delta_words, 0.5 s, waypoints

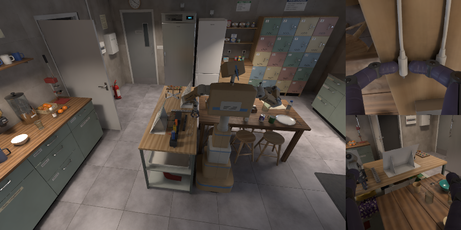R 931 885 1831, -83 7 56, 56 13 82, 126, tips 0 -74 146, 0 74 147. L 286 1326 1810, 2 99 12, -97 -1 23, 13, tips 0 15 129, 0 -15 130. Base. Camera 1324, -1 58 82, 100 2 0

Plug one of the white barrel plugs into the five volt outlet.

R left 1 tipaway 0 L left 1 down 2 tipaway 0 close 8t500496501i500504501
